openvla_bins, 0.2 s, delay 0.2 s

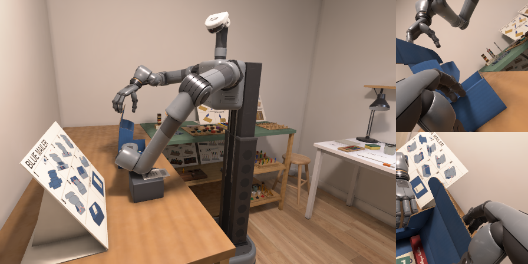R -365 -113 1132, -9 98 19, -62 10 -78, 64, tips 16 7 123, 27 87 125, 6 87 125, -16 87 121. L -301 128 1023, -20 60 77, 17 80 -58, 66, tips 16 -6 124, 27 -88 125, 6 -91 125, -16 -87 121. Base. Camera 452, 4 -97 -25

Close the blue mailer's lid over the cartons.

140 130 133 133 119 123 169 128 128 128 128 128 128 128 128 128 128 128 128 128 129 128 128 128 128 134 128 128 128 128 129 128 128 129 127 128 128 128 128 128 128
